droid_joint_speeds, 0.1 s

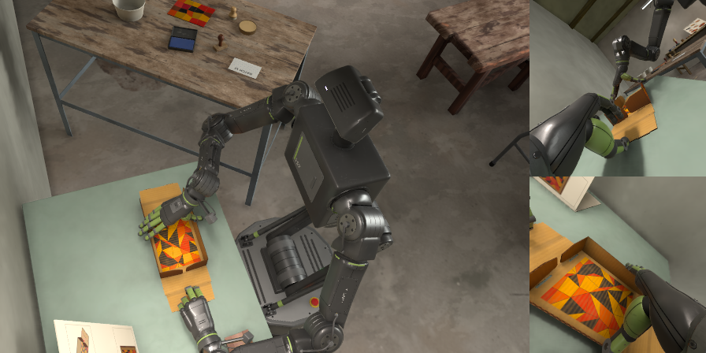R joints 46 20 -59 108 21 -93 58, 476 -32 34, -3 1 -100, 100 8 -3, 96, tips 15 -38 105, 27 142 100, 4 153 102, -18 145 98, -30 124 85. L joints 27 40 -23 71 124 -78 -89, 475 201 30, 9 -66 -74, -10 74 -67, 34, tips 15 -22 124, 24 -70 125, 6 -70 125, -10 -40 66, -22 -39 59. Torso joints 382. Base. Camera 601 602 1371, -29 -47 -83, -94 32 15

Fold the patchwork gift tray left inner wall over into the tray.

[0.00, 0.00, 0.00, 0.00, 0.00, 0.00, 0.00, 0.00, 0.000, 0.000, 0.000, 0.000, 0.000, 0.000, 0.000, 0.000, 0.000, 0.000, 0.000, 0.000, 0.000, 0.000, 0.000, 0.01, 0.01, 0.01, 0.06, 0.00, 0.02, 0.07, 0.63, 0.000, 0.000, 0.000, 0.000, 0.000, 0.000, 0.000, 0.000, 0.000, 0.000, 0.000, 0.000, 0.000, 0.000, 0.000, 0.000, 0.000, 0.000, 0.00]
